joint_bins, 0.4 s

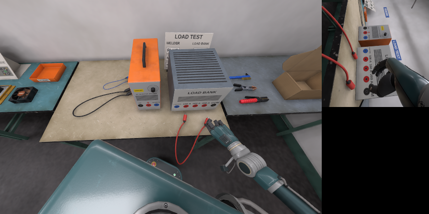R joints 0 72 -47 120 55 13 -56, 421 -148 111, 80 19 -57, 5 93 38, 30, tips 15 24 124, 24 69 125, 6 69 126, -10 40 66, -21 39 60. Torso joints 767. Base. Head 24 60. Camera 112 23 671, 46 21 -87, 41 -91 0

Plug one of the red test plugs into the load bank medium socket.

166 114 133 123 171 34 115 79 128 128 128 128 128 128 128 128 128 128 128 128 128 128 128 127 128 128 128 128 128
